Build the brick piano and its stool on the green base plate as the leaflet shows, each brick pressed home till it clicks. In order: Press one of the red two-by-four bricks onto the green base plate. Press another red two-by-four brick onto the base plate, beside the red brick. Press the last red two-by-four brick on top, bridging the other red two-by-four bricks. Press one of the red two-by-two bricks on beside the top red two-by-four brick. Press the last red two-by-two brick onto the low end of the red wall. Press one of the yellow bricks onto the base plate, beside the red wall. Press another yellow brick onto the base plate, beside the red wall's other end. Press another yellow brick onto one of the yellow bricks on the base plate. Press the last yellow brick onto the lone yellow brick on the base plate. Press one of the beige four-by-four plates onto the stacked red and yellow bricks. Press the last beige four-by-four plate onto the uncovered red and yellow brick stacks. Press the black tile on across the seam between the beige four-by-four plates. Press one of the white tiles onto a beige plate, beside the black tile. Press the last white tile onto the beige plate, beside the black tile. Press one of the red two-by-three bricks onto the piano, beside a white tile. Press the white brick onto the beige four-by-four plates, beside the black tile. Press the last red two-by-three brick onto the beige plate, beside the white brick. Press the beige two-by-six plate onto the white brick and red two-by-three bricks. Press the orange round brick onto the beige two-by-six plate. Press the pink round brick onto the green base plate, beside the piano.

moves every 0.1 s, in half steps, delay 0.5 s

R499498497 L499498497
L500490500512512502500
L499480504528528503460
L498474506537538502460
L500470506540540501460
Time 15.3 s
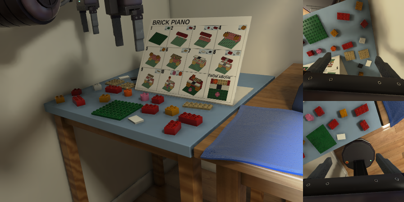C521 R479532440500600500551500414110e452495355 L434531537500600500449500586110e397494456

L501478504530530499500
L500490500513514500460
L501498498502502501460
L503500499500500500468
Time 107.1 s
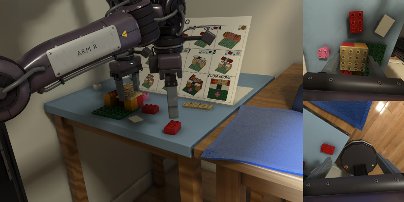C521 R503563410500600500498500400110e436526351 L470581485500600500442500419068e435461530

L499470497
L498468499502500501460
L498482499502498501460
L499494497500500500460
hold
L498500499500500500460
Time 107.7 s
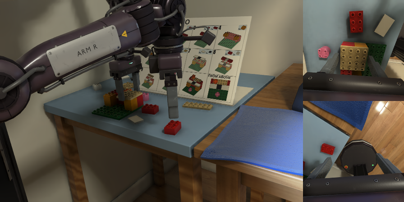C521 R503563410500600500498500400110e436526351 L470580485500600500442500419071e435461530

L498500499500500500470
hold
hold
hold
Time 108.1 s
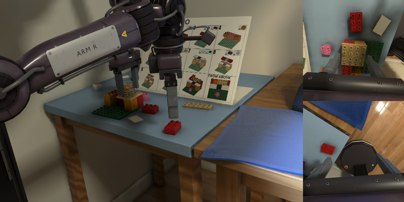C521 R503563410500600500498500400110e436526351 L470576485500600500442500418058e434458531

hold
L501500498
L506504502
L508512503
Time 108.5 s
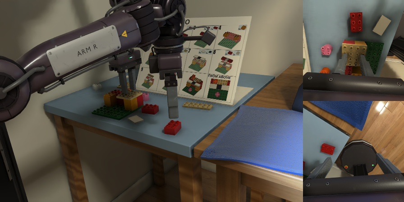C521 R503563410500600500498500400110e436526351 L470576485500600500442500419027e434458531

L503518499
L499520497
L498528499
L498532499
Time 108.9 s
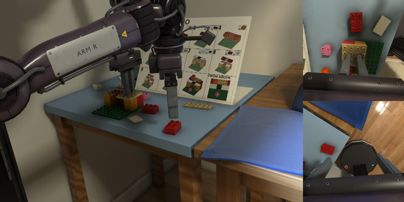C521 R503563410500600500498500400110e436526351 L470577485500600500442500419014e434458531

hold
L496526499
L496516499
L496504499
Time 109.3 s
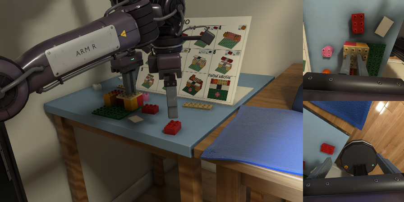C521 R503563409500600500498500400110e436525351 L471578486500600500442500419014e435460531

L497496497
L499492497
L497490497
hold
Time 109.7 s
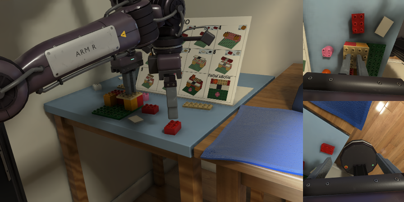C521 R503563410500600500498500400110e436525352 L471578486500600500442500419014e435460531

hold
hold
L493488508
L486478523
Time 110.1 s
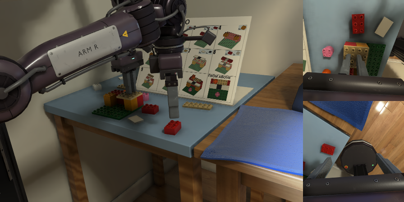C521 R503563410500600500498500400110e436526352 L471577486500600500442500419014e434459531

L468488553
L452504581500504500500
L448514601500506500500
L454516607500506500540e476458496
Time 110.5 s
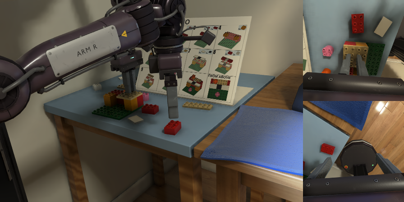C521 R503563410500600500498500400110e436526351 L471576486500600500442500419014e434459531

L467518611500508500540e480474497
L481518614501508498540
L494516614500508500540
L506516609500506500540
